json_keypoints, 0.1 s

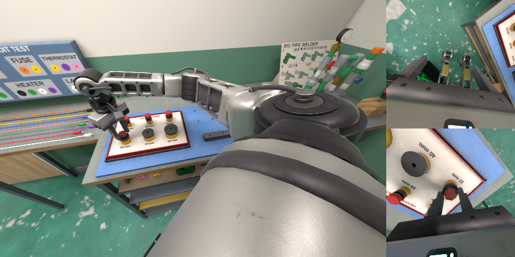R 516 -170 838, 0 0 -100, -20 98 0, 35. L 361 136 1057, 0 0 -100, 0 -100 0, 110. Base. Head -53 46. Camera 88 -65 1214, 42 -56 -72, -80 -60 0
{"right": {"points": [516.2, -169.4, 958.0, 521.7, -196.4, 838.0, 510.8, -142.7, 838.0]}, "left": {"points": [360.5, 135.8, 1177.3, 360.6, 70.7, 1057.3, 360.5, 200.7, 1057.2]}, "base": [0.0, 0.0, 0.000], "head": [-0.931, 0.800]}

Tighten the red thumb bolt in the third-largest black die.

{"right": {"points": [516.1, -170.3, 958.0, 533.1, -191.9, 838.1, 499.1, -149.0, 838.0]}, "base": [-0.1, 0.0, 0.000], "head": [-0.929, 0.800]}
